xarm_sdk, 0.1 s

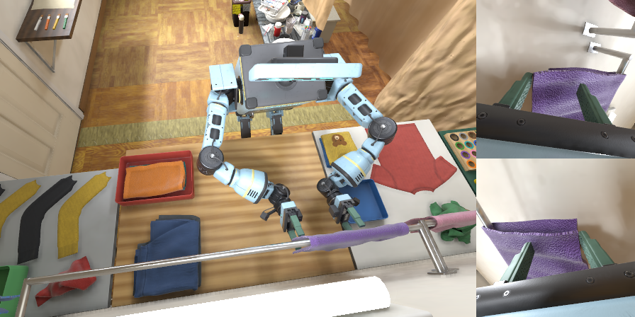R 737 -89 1051, 89 2 46, 46 0 -89, 71. L 741 122 1038, 89 2 46, -46 -1 89, 71. Base. Camera 782 -317 1835, -43 9 -90, 17 99 2
right.set_servo_cartesian([737.5, -89.2, 1050.8, -62.6, -0.2, -89.0])
right.set_gripper_position(552)
left.set_servo_cartesian([741.0, 121.8, 1038.1, 62.9, -0.1, 91.1])
left.set_gripper_position(548)
base.move(0.0, 0.0, 0.0)

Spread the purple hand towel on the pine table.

right.set_servo_cartesian([736.2, -88.6, 1048.8, -62.6, -0.2, -89.0])
right.set_gripper_position(490)
left.set_servo_cartesian([739.7, 122.4, 1036.1, 62.9, -0.1, 91.1])
left.set_gripper_position(486)
base.move(-0.1, 0.0, 0.0)
